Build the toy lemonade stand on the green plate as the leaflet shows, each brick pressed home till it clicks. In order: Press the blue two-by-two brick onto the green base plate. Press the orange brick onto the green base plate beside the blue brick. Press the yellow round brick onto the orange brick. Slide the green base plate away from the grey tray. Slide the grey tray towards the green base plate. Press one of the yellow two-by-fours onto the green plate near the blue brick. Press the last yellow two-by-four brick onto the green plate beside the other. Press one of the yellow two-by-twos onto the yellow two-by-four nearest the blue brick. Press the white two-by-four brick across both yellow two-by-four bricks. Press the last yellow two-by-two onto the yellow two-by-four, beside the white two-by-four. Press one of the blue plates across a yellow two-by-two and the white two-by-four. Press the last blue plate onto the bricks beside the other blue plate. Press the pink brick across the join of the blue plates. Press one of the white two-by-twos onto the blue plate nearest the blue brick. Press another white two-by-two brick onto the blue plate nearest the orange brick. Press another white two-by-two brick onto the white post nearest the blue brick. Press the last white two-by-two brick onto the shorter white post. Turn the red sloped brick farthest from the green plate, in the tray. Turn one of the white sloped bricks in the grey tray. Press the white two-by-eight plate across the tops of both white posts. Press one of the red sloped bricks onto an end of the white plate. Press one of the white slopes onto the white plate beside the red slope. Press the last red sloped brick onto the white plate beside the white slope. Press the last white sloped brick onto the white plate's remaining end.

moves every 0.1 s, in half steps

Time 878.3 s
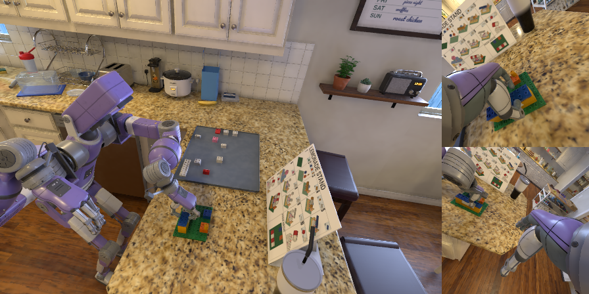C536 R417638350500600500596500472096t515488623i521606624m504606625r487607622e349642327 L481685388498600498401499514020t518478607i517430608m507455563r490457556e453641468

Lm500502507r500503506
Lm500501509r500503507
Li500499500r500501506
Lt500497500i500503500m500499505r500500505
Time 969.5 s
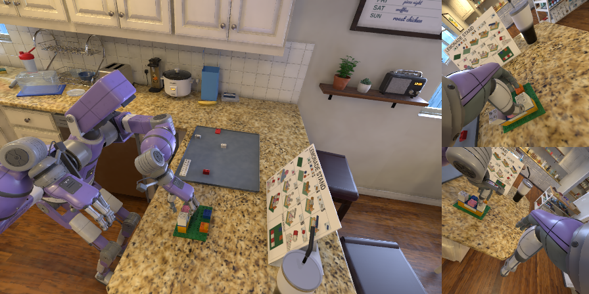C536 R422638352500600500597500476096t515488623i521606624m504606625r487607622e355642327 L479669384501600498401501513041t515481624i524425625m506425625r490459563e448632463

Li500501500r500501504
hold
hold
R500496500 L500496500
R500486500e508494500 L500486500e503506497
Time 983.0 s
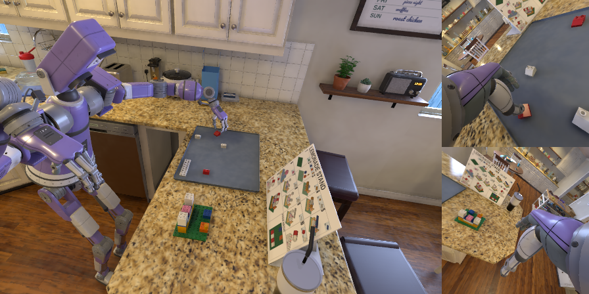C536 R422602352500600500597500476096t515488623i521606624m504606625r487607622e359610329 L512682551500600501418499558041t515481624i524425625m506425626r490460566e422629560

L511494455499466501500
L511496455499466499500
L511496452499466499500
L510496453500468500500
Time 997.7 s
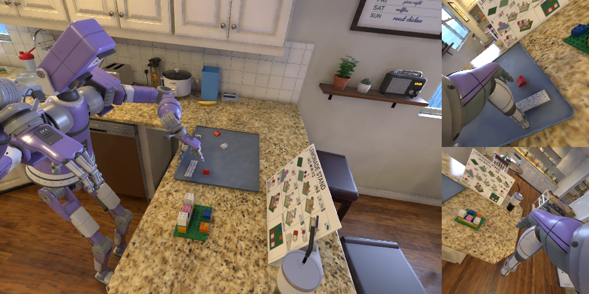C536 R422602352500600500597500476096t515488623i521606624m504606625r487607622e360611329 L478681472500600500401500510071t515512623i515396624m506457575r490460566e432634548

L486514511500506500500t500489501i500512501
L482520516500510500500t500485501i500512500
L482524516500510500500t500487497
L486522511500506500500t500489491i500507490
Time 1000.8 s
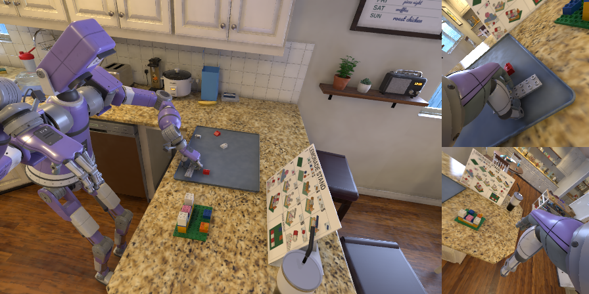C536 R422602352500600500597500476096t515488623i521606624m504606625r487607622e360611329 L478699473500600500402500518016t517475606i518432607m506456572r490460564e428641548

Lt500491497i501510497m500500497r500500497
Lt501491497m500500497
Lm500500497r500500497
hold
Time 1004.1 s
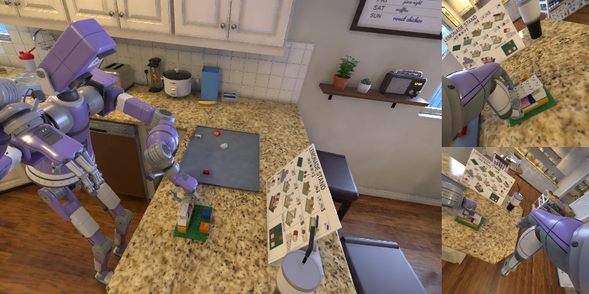C536 R422602352500600500597500476096t515488623i521606624m504606625r487607622e360611329 L481674396499600492401500513016t517475607i517433608m507455563r490457556e445634478

L503516500503504500500
L503520500503504500500
L500514500
L501508501
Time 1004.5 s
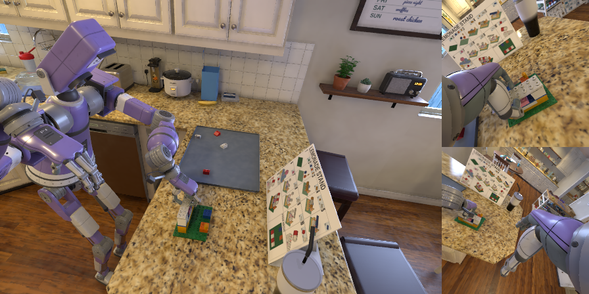C536 R422602352500600500597500476096t515488623i521606624m504606625r487607622e360611329 L481677396498600493401499516016t517475607i517433608m507455563r490457556e445635478

L501506501
hold
L504506501t499491496
hold
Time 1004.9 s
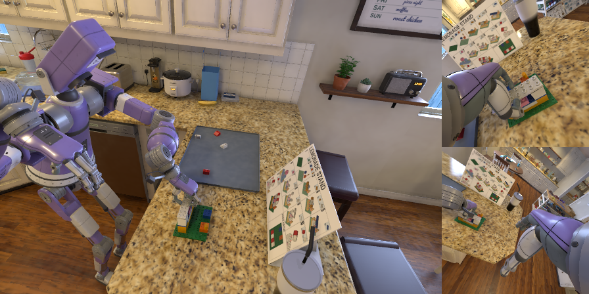C536 R422602352500600500597500476096t515488623i521606624m504606625r487607622e360611329 L481677396499600493401500516016t517475607i517433608m507455563r490457556e444635478

L504506501
L501506501
L500508500
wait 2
L501504501t499493498i501508497
L501502501t500498499i501503499
L500498500t500501500i500499500
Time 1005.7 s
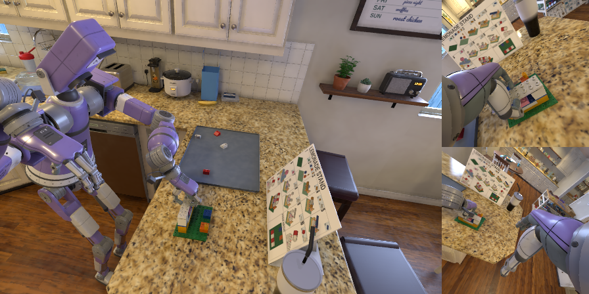C536 R422602352500600500597500476096t515488623i521606624m504606625r487607622e360611329 L481677396498600493401500516016t517475607i517433608m507455563r490457556e444636478

L500494500503500500500t500502500
L500482500508500500500t499503500i499498500
L501474499514500497500t499503500i499497500
L501482499i499496500m500501505r500502504
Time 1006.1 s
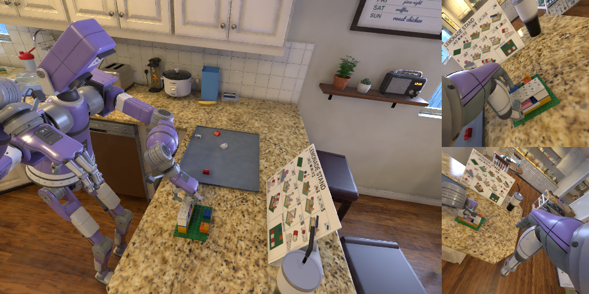C536 R422602352500600500597500476096t515488623i521606624m504606625r487607622e360611329 L482673396500600500401500516021t517478607i517430608m507455563r490457556e444632475

Lt500502500m500500506r500503506
Lt500501500i500498500m500500506r500502508
L500498500m500500506
Lt500497500i500503500m499501506r500500505
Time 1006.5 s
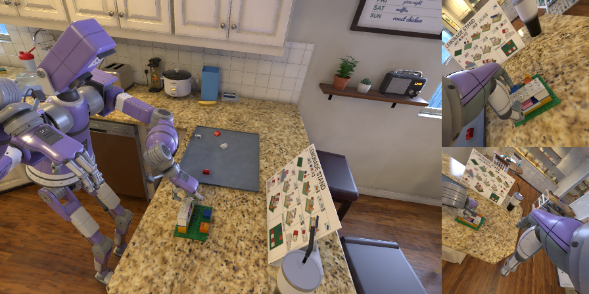C536 R423602352500600500597500476096t515488623i521606624m504606625r487607622e360611329 L482673396500600500401500515023t516479607i517427608m507456571r490460564e444632475

Lt501491500i501509500
L500502500t501488500i501512500m500500502
Li501511500
Lt501494500i501505500
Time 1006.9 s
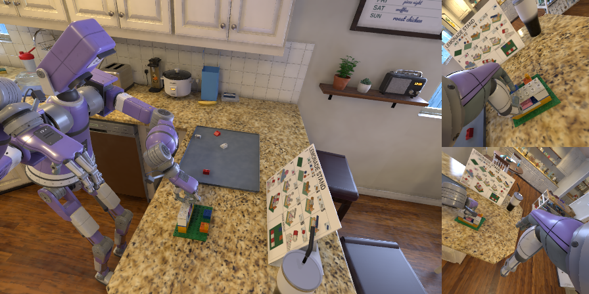C536 R422602352500600500597500476096t515488623i521606624m504606625r487607622e360611329 L482673396500600500401500516005t517468607i518439608m506456574r490460566e444632475

Lt500496500i500503500
Lt499505499i500502499
Lt500503498i501506497m500500498r500500498
Lt500499500i500501500m499500500r500500499
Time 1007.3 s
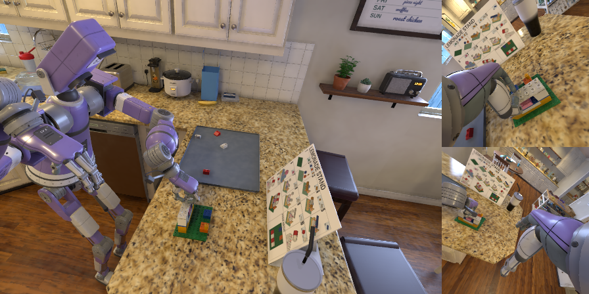C536 R422602352500600500597500476096t515488623i521606624m504606625r487607622e360611329 L482673396500600500401500516004t517469605i519443606m507456573r490460565e444632475

Lt501497501r499500500
Lt500497501m500500501r500500501
Lt500499499i500501499
Lt500499500i500499500
Lt500499500
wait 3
L500502500
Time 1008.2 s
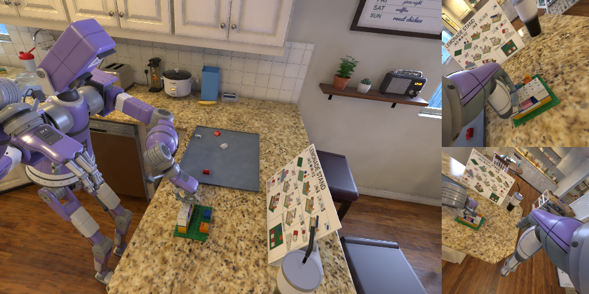C536 R422602352500600500597500476096t515488623i521606624m504606625r487607622e360611329 L482673396500600500401500516001t518465606i518441608m506456574r490460566e444632475

L500504500
L500508500
L500510500
L500512500
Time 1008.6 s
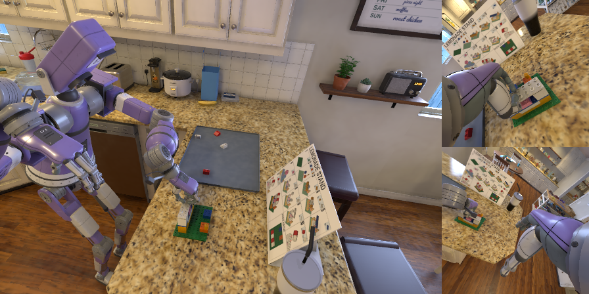C536 R422602352500600500597500476096t515488623i521606624m504606625r487607622e360611329 L482674396500600500401500516001t518465606i518441607m506456574r490460566e444633475

L500514500501500501500e500498500
L500520500
L500524500
L499530501t500498500i500502500m500500499r500500499
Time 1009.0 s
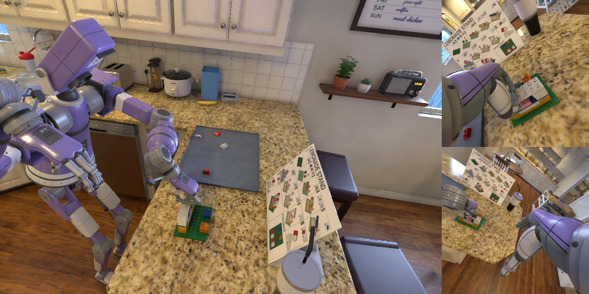C536 R422602352500600500597500476096t515488623i521606624m504606625r487607622e360611329 L482675396500600500401500516000t518464605i519442606m506456574r490460566e444632475

L499534501t500495498i500504499m500500497r500500497
L499536501t501492497i501507498
L499540501m500500497r500500497
L494538500i500504501m500500497r500500497
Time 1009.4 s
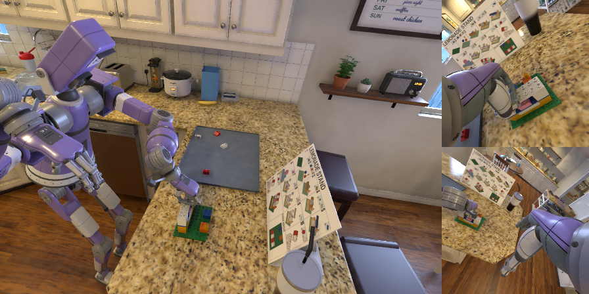C536 R422602353500600500597500476096t515488623i521606624m504606625r487607622e360611329 L483677396501600499401501515000t518458601i520446601m506456571r490460563e444633475

Lt500498501i500503503m500500497
Lm500500497r500500497
Lm500500497r500500497
L492530500t500499502
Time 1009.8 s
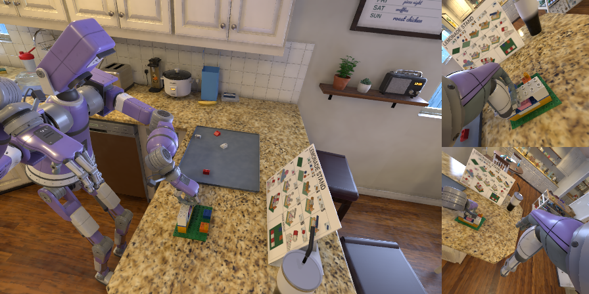C536 R422602353500600500597500476096t515488623i521606624m504606625r487607622e360611329 L483677396501600498401501515000t518458601i520446601m507456567r490460559e444634475

L492516500t500501503i500500505m500500501r500500501
L492498500t500506505i499497506m500500505r500500505
L493486499t499509505i498494506r500501506
L496476499t499509504i498493505m500500506r500500506
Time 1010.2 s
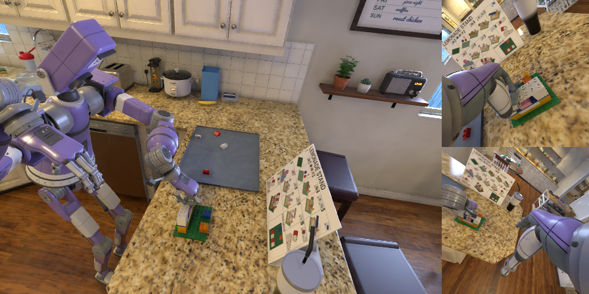C536 R423602352500600500597500476096t515488623i521606624m504606625r487607622e360611329 L482676396499600500401499515000t518461604i519444605m507456570r490460562e444633475

L499470501t499505501m500500502
L500472500i500498500m500500502
L500476500
L500478500
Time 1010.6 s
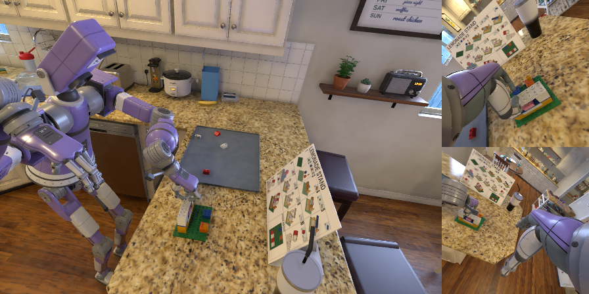C536 R422602352500600500597500476096t515488623i521606624m504606625r487607622e360611329 L482669396499600500401499515005t517468606i518438608m507456574r490460566e445630474

L500488500
L500496500
Li500501500
hold
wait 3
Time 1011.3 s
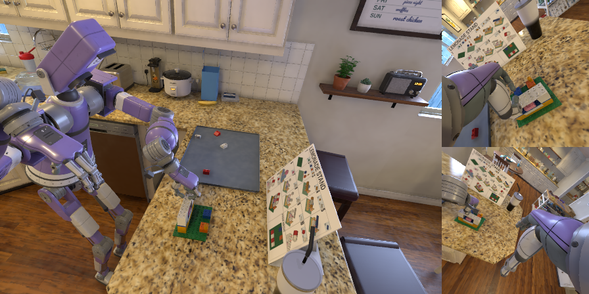C536 R422602352500600500597500476096t515488623i521606624m504606625r487607622e360611329 L482667396499600500401499516005t517468606i518439608m507456574r490460566e445629474

L500504500
hold
hold
hold
L504496516499510499500t500506501i499494500
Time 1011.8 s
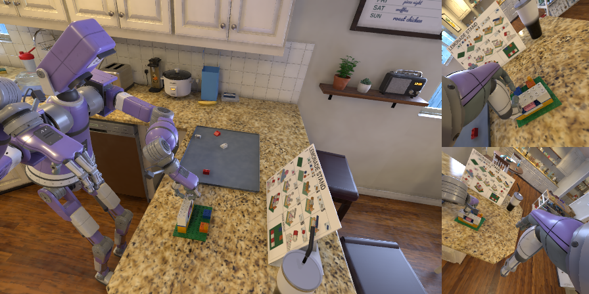C536 R422602352500600500597500476096t515488623i521606624m504606625r487607622e360611329 L482668396499600500401499516005t517468606i518439608m507456574r490460566e445629474

L509492534499520499500t499511501i498488500e517496554
L512494551499528499500t499511501i498488500
L514498559499534499500t499508501
L516500564499536501500t500503499
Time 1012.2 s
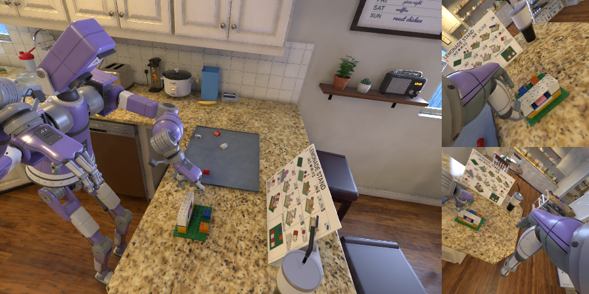C536 R422602352500600500597500476096t515488623i521606624m504606625r487607622e360611329 L484667406501600499406501535022t516479607i516427608m507456574r490460566e448630489

L516500564499536501500
L516502564499536499500
L517502565499536499500
L517504565497536500500e492498579
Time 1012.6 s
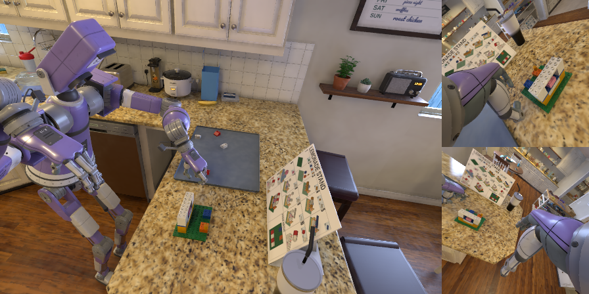C536 R422602352500600500597500476096t515488623i521606624m504606625r487607622e360611329 L488667420502600498420502560024t517480606i516426608m507456574r490460566e449631508

L516508564497536500500
L516514564499538501500
L514520562499538501500
L516522561499536499500
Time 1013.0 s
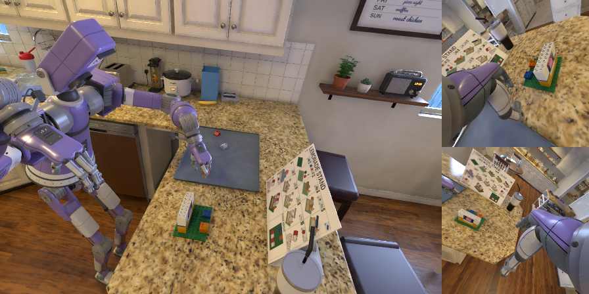C536 R422602352500600500597500476096t515488623i521606624m504606625r487607622e360611329 L491669434501600497440503580024t517480606i516426608m507456574r490460566e446632522

L516524561499536499500
L514524559499536499500
L516526558499536499500
L516526561499536499500
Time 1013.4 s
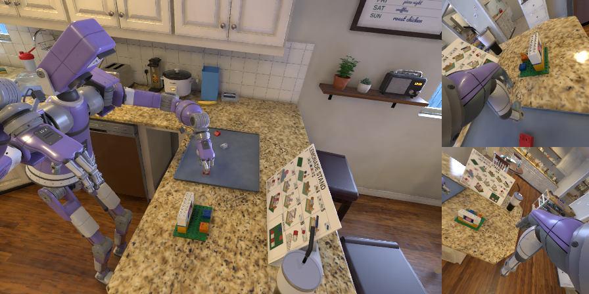C536 R422602352500600500597500476096t515488623i521606624m504606625r487607622e360611329 L494675447501600495464505593024t517480606i516426608m507456574r490460566e442634530

L516526561499538499500
L516526561499538499500
L514528559500538500500
L514526557500536500500
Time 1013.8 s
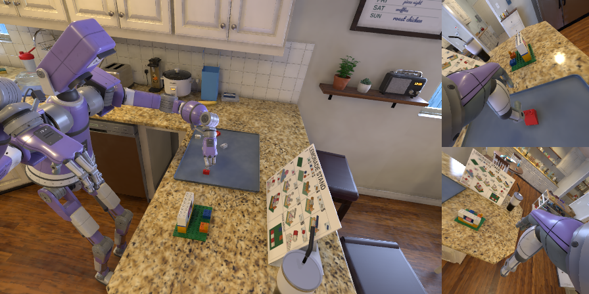C536 R422602352500600500597500476096t515488623i521606624m504606625r487607622e360611329 L498680460500600493491506599024t517480606i516426608m507456574r490460566e441637532

L513526555499536499500
L512526545499530499500
L509522534500524500500
L506512517
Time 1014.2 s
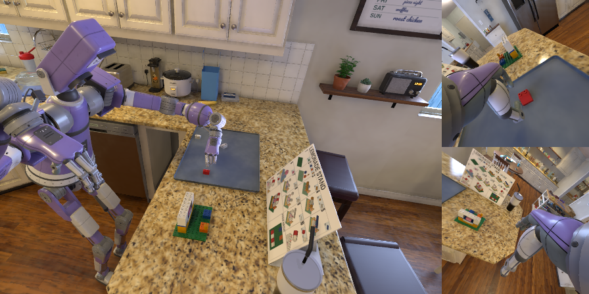C536 R422602352500600500597500476096t515488623i521606624m504606625r487607622e360611329 L500686470499600492514508599024t517480606i516426608m507456574r490460566e442638528

L501504504501504499500
hold
hold
L493516490500498500500
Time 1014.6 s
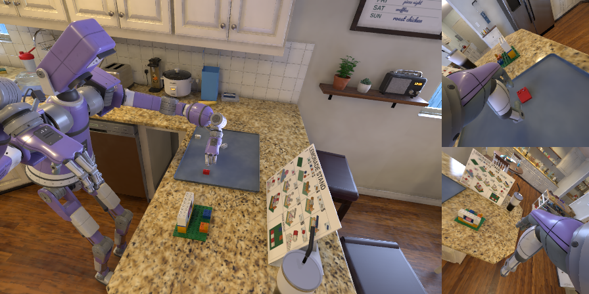C536 R422602352500600500597500476096t515488623i521606624m504606625r487607622e360611329 L500686471499600493516507598024t517480606i516426608m507456574r490460566e442638528

L486532480501498501500e494508503
L486546483501498501500
L491550489
L496546496
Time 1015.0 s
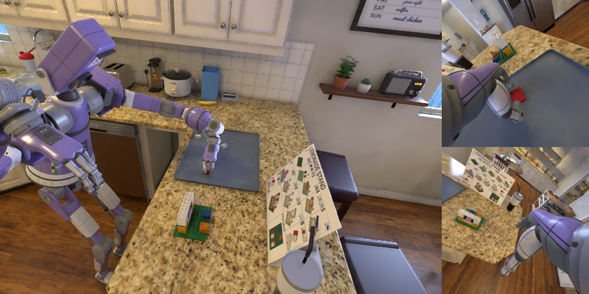C536 R422602352500600500597500476096t515488623i521606624m504606625r487607622e360611329 L498695467498600493514507599024t517480606i516426608m507456574r490460566e441642527

L499534499
L500518500
Lm499500502
Lm499500503
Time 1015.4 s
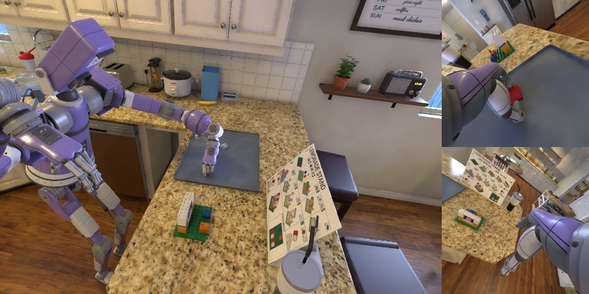C536 R422602352500600500597500476096t515488623i521606624m504606625r487607622e360611329 L498698467499600492514508599023t517480606i516426608m507456571r490460566e441643526

hold
Lt500497500i500503500m500500504
Lt500496500i501505500m500500503
Lt501495500i501505500
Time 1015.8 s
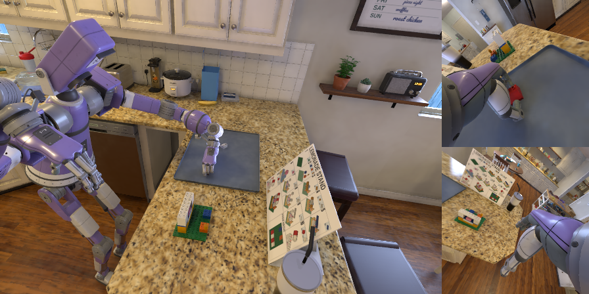C536 R422602352500600500597500476096t515488623i521606624m504606625r487607622e360611329 L498698467499600492514508599019t517477606i517430608m506457571r490460566e441643526

Li501505500
Lt500498500i500505500
Lt500502500i500501500
Lt500498499i501503498m500500502r500500499
Lt500494498i501507497m500500499r500500497
Lt500491497i501510495m500500497
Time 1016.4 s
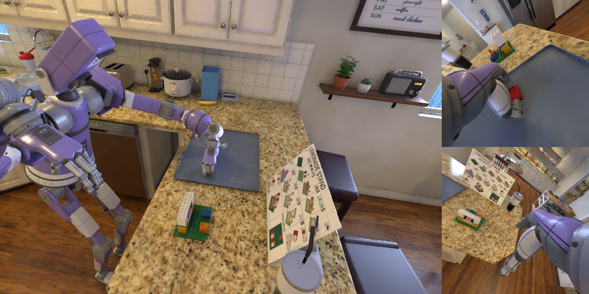C536 R422602352500600500597500476096t515488623i521606624m504606625r487607622e360611329 L498698467499600492514508599016t517476606i518433607m506456571r490460565e441643526

Li501509496m500500497r500500497
Lt501490497i502511496m500500497r500500497
Lm500500497r500500497
Lm500500497r500500497
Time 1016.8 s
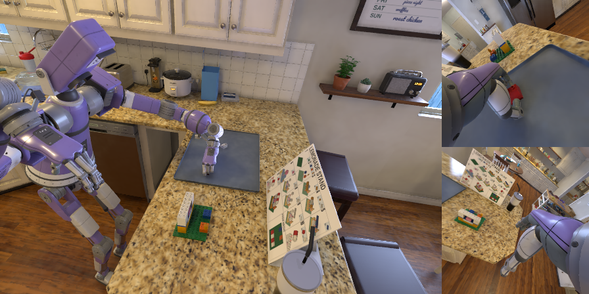C536 R422602352500600500597500476096t515488623i521606624m504606625r487607622e360611329 L498698467499600493514507599016t517475606i517433607m506456567r490460561e441643526

Lm500500497r500500497
hold
Lm500499498r500499498
L499508501
L499496501
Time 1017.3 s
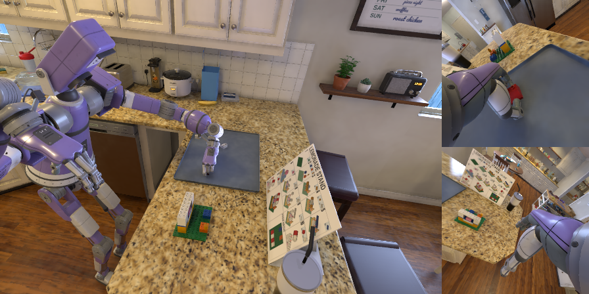C536 R422602352500600500597500476096t515488623i521606624m504606625r487607622e360611329 L498698467499600493514507599016t517475606i517433607m506455563r490459558e441643526

L499478501500498500500t500491497r500499499
L499456496500492500500
L497444489501484501500
L494448477501476501500t500490496r499499499
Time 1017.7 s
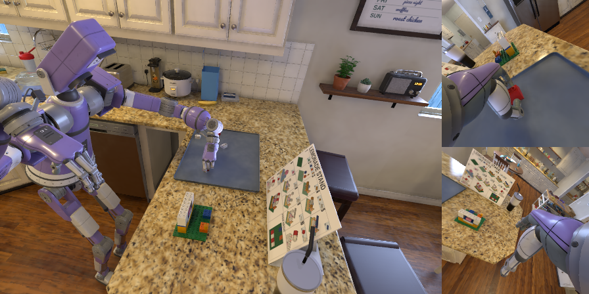C536 R422602352500600500597500476096t515488623i521606624m504606625r487607622e360611329 L497690466499600494508506599016t517475607i518433608m506455563r490458557e440640530

L490458468499468501500
L489466460499464501500
L490472456500464503500e499484513
L488476452500462503500
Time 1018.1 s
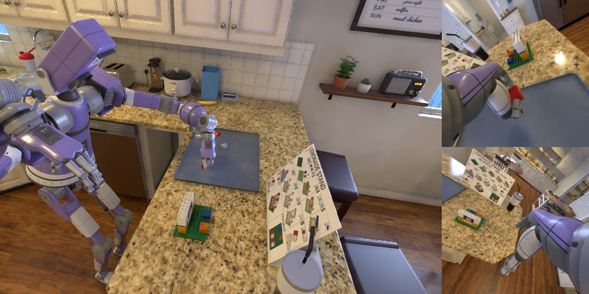C536 R422602352500600500597500476096t515488623i521606624m504606625r487607622e360611329 L495682458499600494482506598016t517475607i518433608m506455563r489457556e439638534

L487478451500462503500
L486480449500462503500
L487478451499464501500
L487480451499464501500
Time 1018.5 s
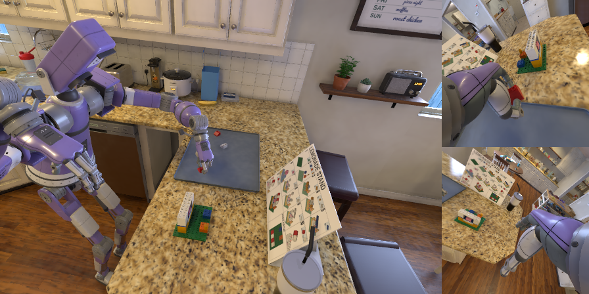C536 R422602352500600500597500476096t515488623i521606624m504606625r487607622e360611329 L492677447500600494455505589016t517475607i518433608m506455563r489457556e441635533

L487480451500462503500
L488480449500462503500
L488480449501462501500
L487482451501462501500
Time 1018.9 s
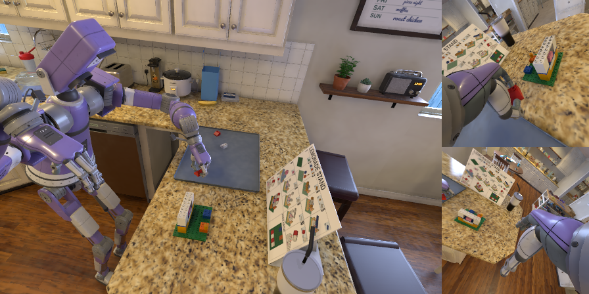C536 R422602352500600500597500476096t515488623i521606624m504606625r487607622e360611329 L490674437500600494435504575016t517475607i518433608m506455563r489457556e444634525

L487486451500462503500
L487490448500464503500
L486492446501464501500e515494436
L486494446501462501500e514492432
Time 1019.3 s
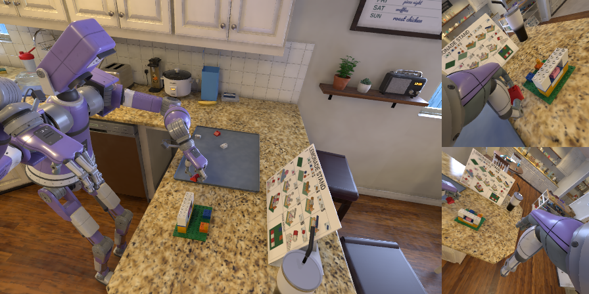C536 R422602352500600500597500476096t515488623i521606624m504606625r487607622e360611329 L487670425500600495414503551016t517475607i518433608m506455563r489457556e447634513

L486496446500462500500
L486500446501464501500
L487500448501464501500
L490504453501466501500
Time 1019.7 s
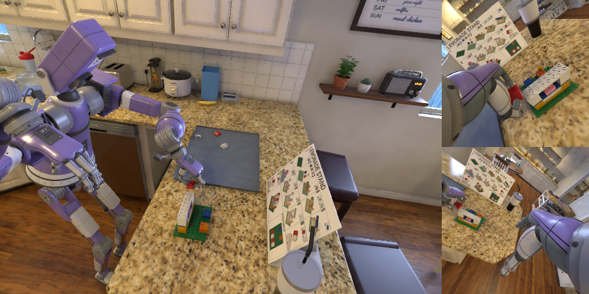C536 R422602352500600500597500476096t515488623i521606624m504606625r487607622e360611329 L484670413500600495403501525016t517475607i518433608m506455563r489457556e448633496

L490508462500472500500
L493506479500486500500
L497504494500496500500
hold
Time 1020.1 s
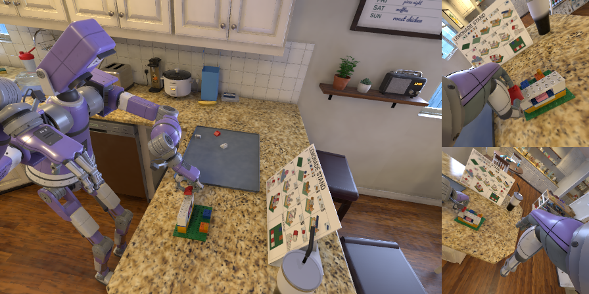C536 R422602352500600500597500476096t515488623i521606624m504606625r487607622e360611329 L482671408500600495401501512016t517475607i518433608m506455563r489457556e447634488

hold
L501508499503504500500
L501514496506508500500
L500516497t500490495i501510497
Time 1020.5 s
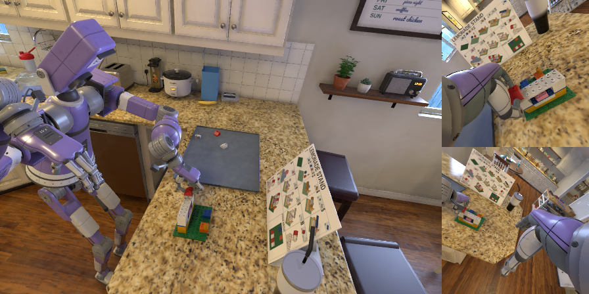C536 R422602352500600500597500476096t515488623i521606624m504606625r487607622e360611329 L483673408500600497401501515016t517475607i518433608m506455563r489457556e447634488

L500514500
L501510501
L501506501t501491498i502512495
L503506500i502512494
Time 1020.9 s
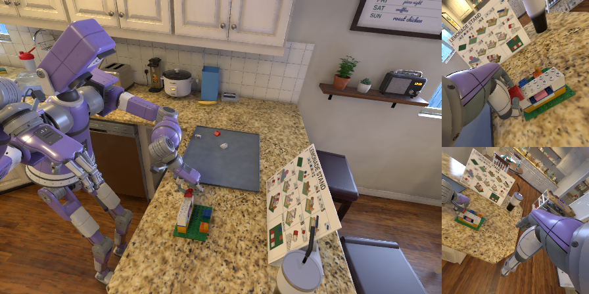C536 R422602352500600500597500476096t515488623i521606624m504606625r487607622e360611329 L483674408500600497401501516013t517472605i517434609m506455563r489457556e447635488

hold
L504506501t501495499i502509495
L506508503t500498501i501506497m500501501r501500501
L504512501t500499501m500501503r501501503
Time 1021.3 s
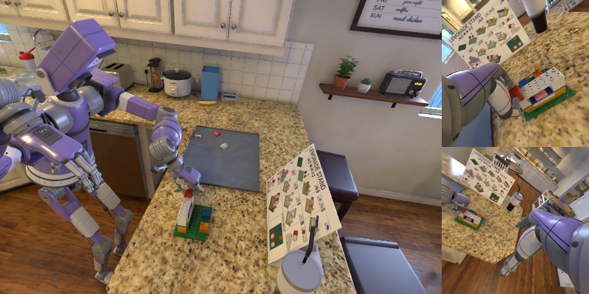C536 R422602352500600500597500476096t515488623i521606624m504606625r487607622e360611329 L483674408500600497401501516013t518472605i517434609m506455563r489457556e447635488

L501518501m500501504r500501504
L501524501
L501528501
L503530500t500499501m500500502r500501501
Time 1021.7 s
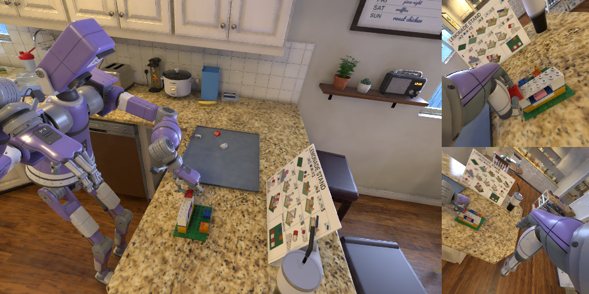C536 R422602352500600500597500476096t515488623i521606624m504606625r487607622e360611329 L483675408501600497401501516011t517471602i517432609m506456567r489458560e447636488

L504532501
L504530501
hold
hold
L504518501t500500502i500504499m500500501e500498503
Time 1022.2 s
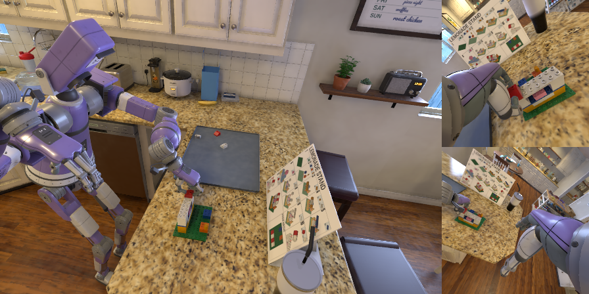C536 R422602353500600500597500476096t515488623i521606624m504606625r487607622e360611329 L483675407501600497401502516011t517471602i517432609m506456567r490459561e447636488

L504506501t500500501i500501500m500500501
L504502501t500501500i500499500m500499500
L503500503t500502500i500498500m500500499
L501498501t500503500i500498499
